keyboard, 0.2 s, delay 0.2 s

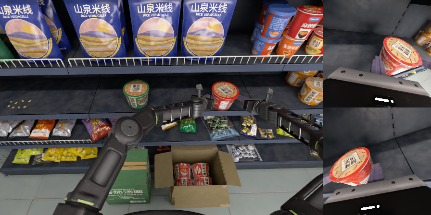R 433 685 687, -18 47 86, 98 13 13, 0. L 257 687 696, 44 48 76, 89 -12 -44, 0. Camera 755, 0 74 67, 100 0 0

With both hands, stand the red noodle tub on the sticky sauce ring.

R> a5 r3 w2 L> d4 r2 w1
